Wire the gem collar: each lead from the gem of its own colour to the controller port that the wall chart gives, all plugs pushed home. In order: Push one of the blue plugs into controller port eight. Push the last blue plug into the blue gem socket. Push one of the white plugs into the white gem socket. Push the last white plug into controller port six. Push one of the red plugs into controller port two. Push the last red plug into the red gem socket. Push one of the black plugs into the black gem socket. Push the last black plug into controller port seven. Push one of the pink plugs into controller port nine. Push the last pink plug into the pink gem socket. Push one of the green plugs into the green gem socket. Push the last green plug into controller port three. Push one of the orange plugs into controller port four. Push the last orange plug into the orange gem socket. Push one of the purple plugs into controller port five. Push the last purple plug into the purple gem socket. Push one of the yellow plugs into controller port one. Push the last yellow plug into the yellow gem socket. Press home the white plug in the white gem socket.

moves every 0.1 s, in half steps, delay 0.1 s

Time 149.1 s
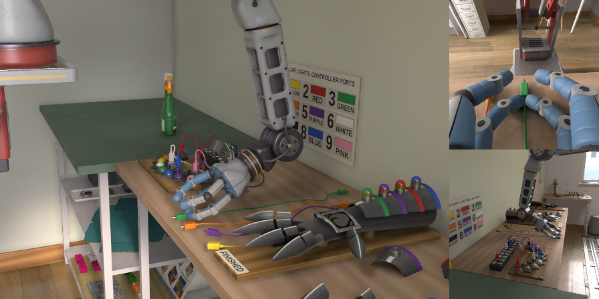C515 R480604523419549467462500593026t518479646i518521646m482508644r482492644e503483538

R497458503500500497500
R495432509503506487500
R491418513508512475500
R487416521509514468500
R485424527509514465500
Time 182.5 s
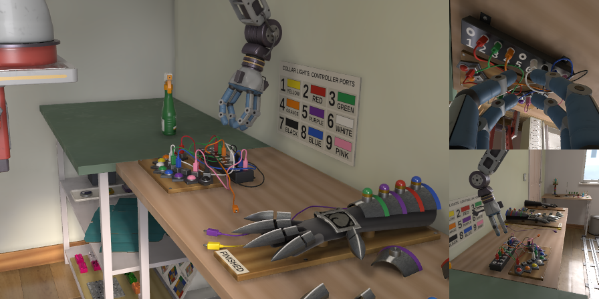C515 R506578611472594479584513448016t518484647i518516646m482516646r482483647e476447584

R491498461500436513500
R490500462498436514500
R490500462498436517500
R491502461499436520500
R491504461499438520500
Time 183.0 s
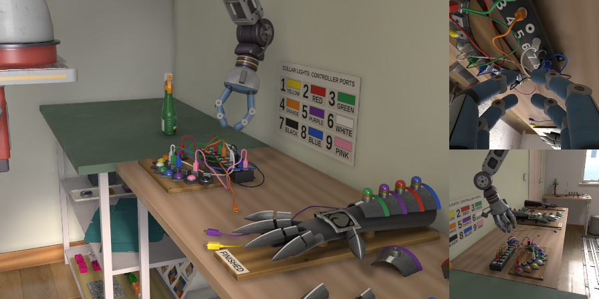C515 R503577600476590464596526503016t518484647i518516646m482516646r482483647e474445585

R491504461497438521500
R491504461496438523500
R493504459495440525500
R493506459495440527500
R493504459494440529500
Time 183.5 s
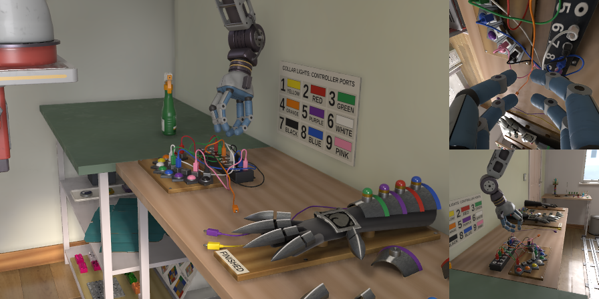C515 R501578589482585450573545551016t518484647i518516646m482516646r482483647e474445586

R494506458494442529500
R495506456492442530500
R498506456493444533500
R497506458491444535500
R498506456491446535500
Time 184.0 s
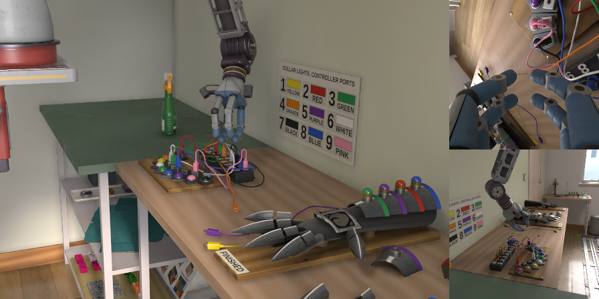C515 R500579577488578438523563575016t518484647i518516646m482516646r482483647e474447586

R498506456492446538500
R502506454490446539500
R504508456490448539500
R505508457490450539500
R505510457489450541500
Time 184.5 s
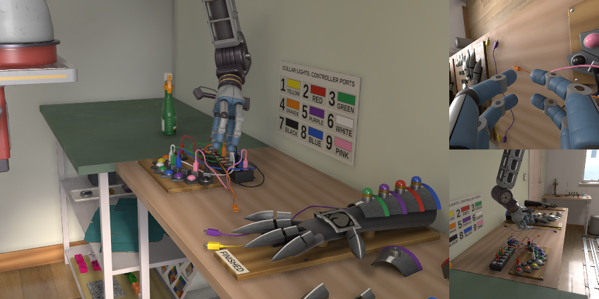C515 R500581566495570429464565567016t518484647i518516646m482516646r482483647e476450586

R505512454488450542500
R506514456488452545500
R508514457488452545500
R508520457488454545500
R509524455488454545500
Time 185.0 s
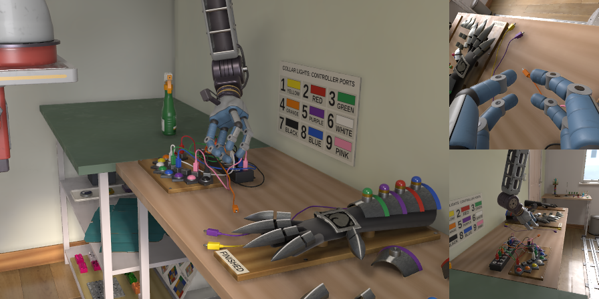C515 R502584554502562422418546534016t518484647i518516646m482516646r482483647e479455584

R511530457487456546500
R510536458487458546500
R510540467488462542500
R509540471490468536500
R505536478492480525500
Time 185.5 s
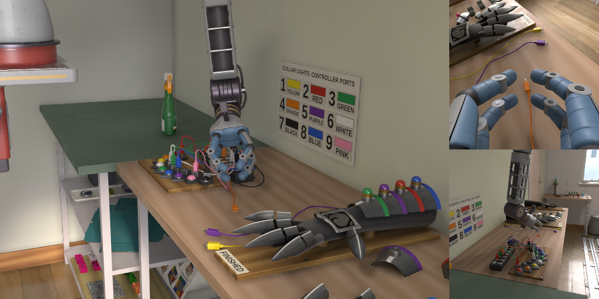C515 R505593543508556417400509497016t518484647i518516646m482516646r482483647e483466582

R504530483497490513500
R502516491
hold
hold
R499500502500500500500
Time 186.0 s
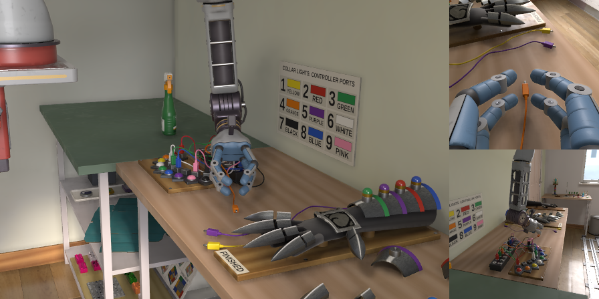C515 R506598540509555417401500489016t518484647i518516646m482516646r482483647e484470581

R500502500t500502500i500499500m500499500r500502500
R500510494500498500500t500503499i500497499m500497499r500504499
R498520490t500507498i500491497m500491497r500510497
R499528489500496500500t500501500i500501500m500501500r500501500
R501530490500496500500t500503499i500496499m500496499r500504498
R499524492t500497501i500503502m500503502r500496501
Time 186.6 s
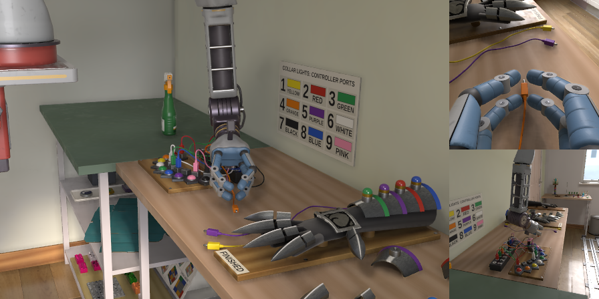C515 R506602538511555417401500487008t518488646i518512645m482513645r482489646e485475580

R500516494r500497501
hold
hold
Rt500493500i500508500m500490497r500510497
Rm500484493r500516493
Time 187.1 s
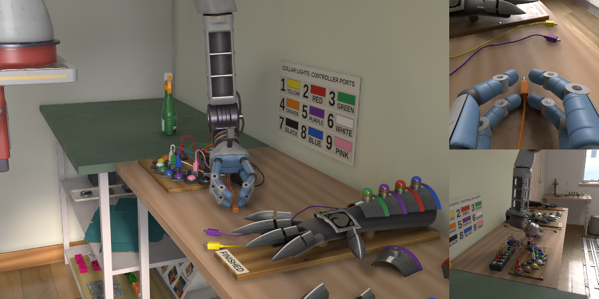C515 R505604537511554417401500487012t518486646i518514647m482512646r482488646e485476580

Rr500514493
R501504498t500498500m500488494
hold
Rm500489495
Rr500509496
Rr500508496
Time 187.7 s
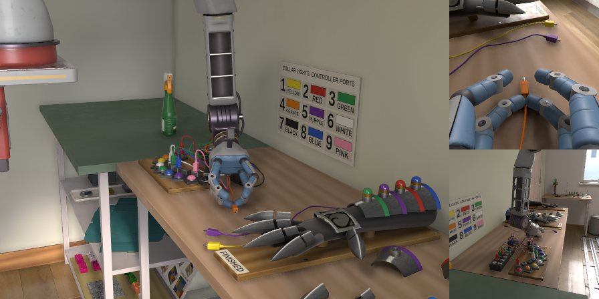C515 R505605537511554417401499487026t518479646i518521647m482509644r482494643e485477580

Rm500490495
Rm500490496
Rr500507497
Rm500491496
hold
Rm499492497r500506497
hold
Rm499492497
R500500500m499493497r500505498
R500484500m499493497
R499460504501500496500m499493497
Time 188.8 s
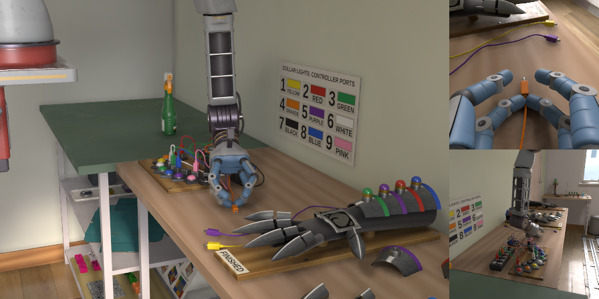C515 R505604537511555417401500487027t518479646i518521647m482509644r482494643e485475580

R494430513503502487500m499492497
R489410522508506478500m499492497
R487404528511510472500m499492496r500505498
R487406534512512468500m499492496
R487414534515512468500m499492496
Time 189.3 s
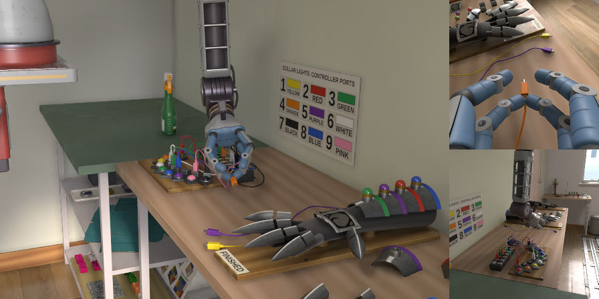C515 R503584542517557420402517492027t518479646i518521647m482508644r482493644e479452583

R487422534516512469500m499492496r500504498
R490430533516514469500
R490436533516514469500
R490440531518514470500
R488442532519514469500
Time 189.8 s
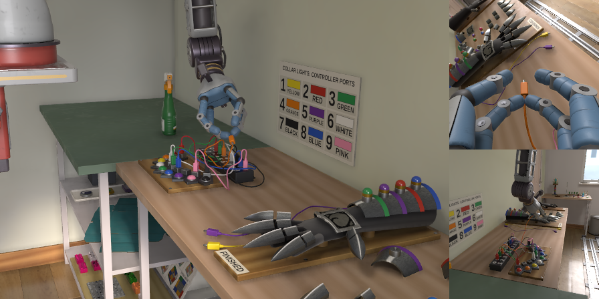C515 R501565551525562426411545508027t518479646i518521647m482508644r482493644e468431584

R488444532520514470500
R488446532521514473500
R488450532521514473500
R487452534521514473500
R486454535522514474500
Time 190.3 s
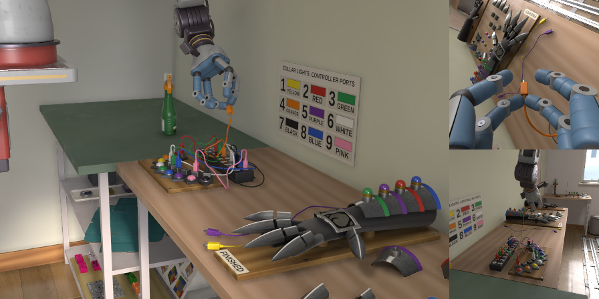C515 R498551560534567434428564528027t518479646i518521647m482508644r482493644e457416582

R486456535525514474500
R483460538525514474500
R483460541525514477500
R482462543527514478500
R481466544527514478500
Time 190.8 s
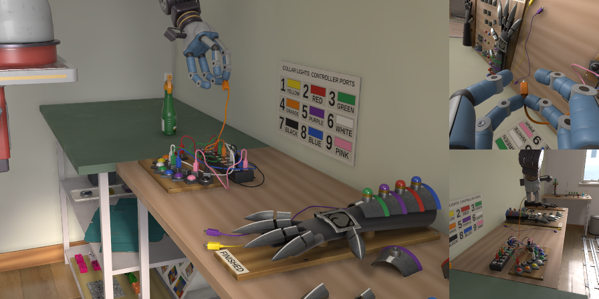C515 R494540570542572445449569551027t518479646i518521647m482508644r482493644e446405579

R477470549527512478500
R471474552528512479500
R469478555530514481500
R468486559531514482500
R464494561531514485500
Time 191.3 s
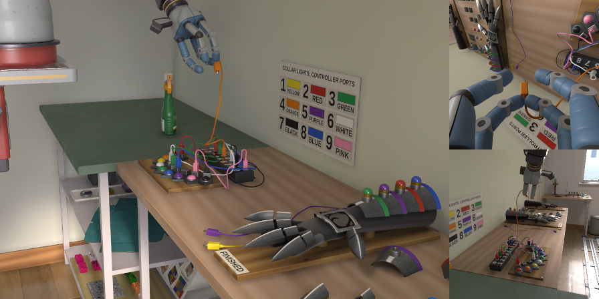C515 R488533584551575458470561573027t518479646i518521647m482508644r482493644e435398579

R460502566533514486500
R457514569532516488500
R457528569530518489500
R461548564529522491500
R465564557528526492500
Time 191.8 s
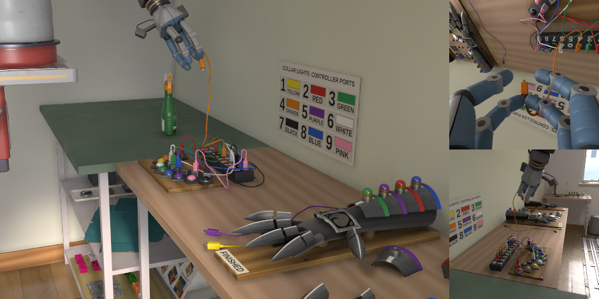C515 R477537602555578471489541591027t518479646i518521647m482508643r482493644e427402587

R474576546525528495500
R481582534524530497500
R486588525522530495500
R487590521522532495500
R489596516520532496500
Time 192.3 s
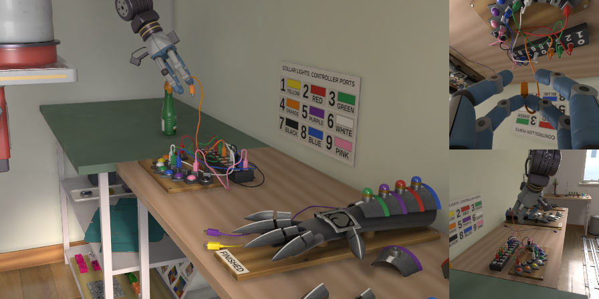C515 R471558612553581474516521596027t518479646i518521647m482508643r482493644e428419602

R485598514518530497500
R467594520518526497500
R452584525518520497500
R455576528515516497500
R474568525513514498500
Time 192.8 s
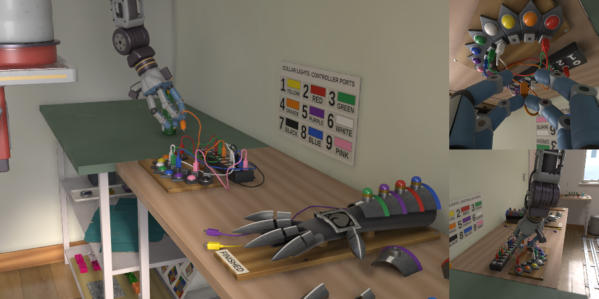C515 R463582617549583474540505592027t518479646i518521647m482508643r482493644e426439613

R491552513507510498500
R500534506503506500500
R503516500
hold
R500500500
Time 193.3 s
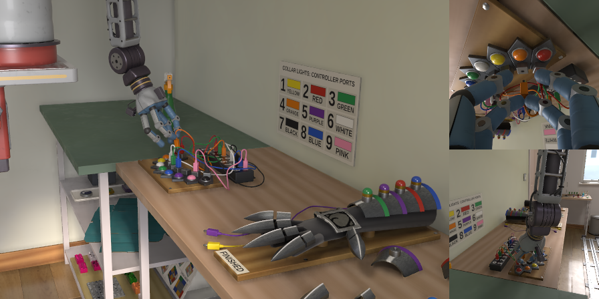C515 R462592620548584474546501589027t518479646i518521647m482508643r482493644e426447616

hold
R500500500502500501500
R498500499508500507500
R500502497512500513500
R501502496513500516500
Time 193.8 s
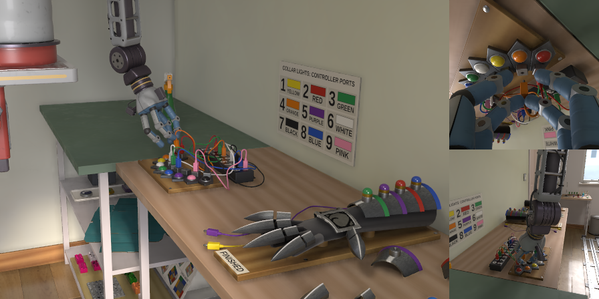C515 R461592620544587479546498589027t518479646i518521647m482508643r482493644e428445615

R501502496513500516500
R500506497509500511500
R501510498
R500512500
R501510498
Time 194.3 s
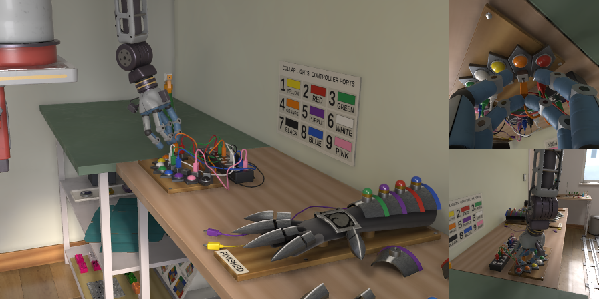C515 R461594619538591484546496589027t518479646i518521647m482508643r482493644e432443613

R503510500
R500512500
R500516500
R500518500m500491495
R501518498m500489495
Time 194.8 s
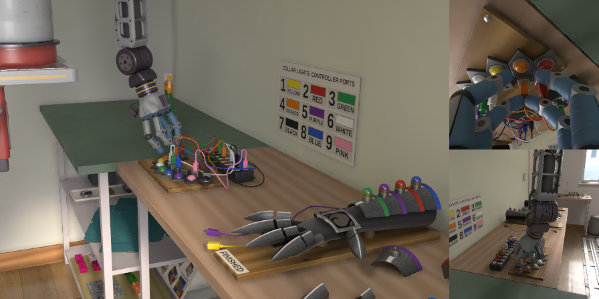C515 R461597619538591484546496588027t518479646i518521647m482507643r482493643e432446614

R501520496m500489495
R501520496m500488495
R501520496
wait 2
R500510497t500503500i500496500m500509505r500490505
R501504498t500502499i500496499m500506504r500493504
